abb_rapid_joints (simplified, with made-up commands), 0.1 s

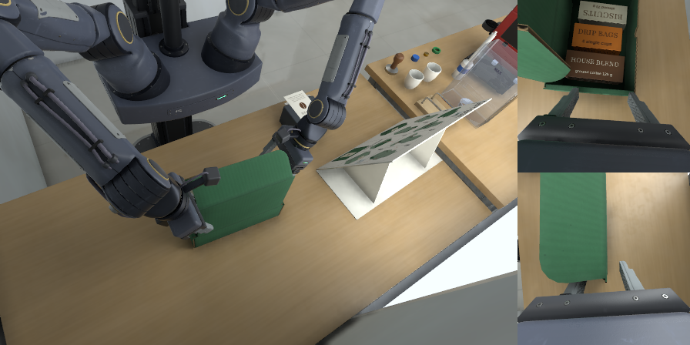R joints 25 40 33 85 -18 60 -78, 531 -179 190, 1 42 -91, 100 -4 0, 54. L joints 16 49 26 102 -18 36 -78, 457 64 84, -5 -48 -88, -99 10 0, 86. Torso joints 508. Base. Camera 766 -285 817, -37 37 -85, 51 85 15
T_ROB_R: MoveAbsJ [25.2,40.0,32.8,84.8,-18.2,60.4,-78.1], v10, fine, tool0;
T_ROB_R: g_MoveTo 53.9;
T_ROB_L: MoveAbsJ [15.7,48.7,25.5,102.4,-17.9,35.7,-78.4], v10, fine, tool0;
T_ROB_L: g_MoveTo 85.8;
Set_torso [508.2];
Set_base [0.0,0.0,0.0];

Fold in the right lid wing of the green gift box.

T_ROB_R: MoveAbsJ [28.6,38.0,32.6,85.4,-17.0,60.5,-79.4], v150, fine, tool0;
T_ROB_L: MoveAbsJ [15.2,49.1,24.8,102.5,-18.4,35.0,-78.0], v30, fine, tool0;
Set_base [0.1,0.0,0.0];
